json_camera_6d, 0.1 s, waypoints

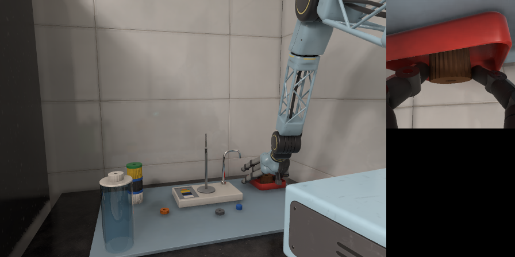R 327 214 1125, -1 60 80, -100 -9 5, 53, tips 0 -40 176, 30 98 175, 0 36 178, -30 99 175. Camera 415, -1 -99 -13
{"arm": {"position": [0.327, 0.214, 1.125], "rotation": [-0.098, 0.797, -0.597, -0.995, -0.086, 0.048], "gripper": 0.053, "thumb": [0.000, -0.040, 0.176], "index": [0.030, 0.098, 0.175], "middle": [0.000, 0.036, 0.178], "ring": [-0.030, 0.099, 0.175]}}

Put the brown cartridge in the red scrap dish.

{"arm": {"position": [0.327, 0.214, 1.125], "rotation": [-0.083, 0.798, -0.598, -0.996, -0.074, 0.038], "gripper": 0.058, "thumb": [0.000, -0.045, 0.176], "index": [0.030, 0.100, 0.174], "middle": [0.000, 0.040, 0.178], "ring": [-0.030, 0.101, 0.174]}}
